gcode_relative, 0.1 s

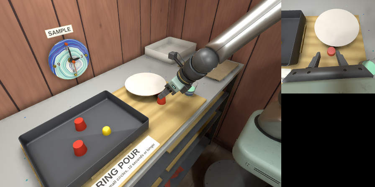R 439 258 84, 58 6 -82, 10 -100 0, 52. Camera 137 710 490, 56 -57 -61, -72 -69 -2

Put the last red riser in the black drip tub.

G91 G1 X-0.7 Y-3.2 Z-4.1 A0.1 B0.1 C-0.5 S52.0
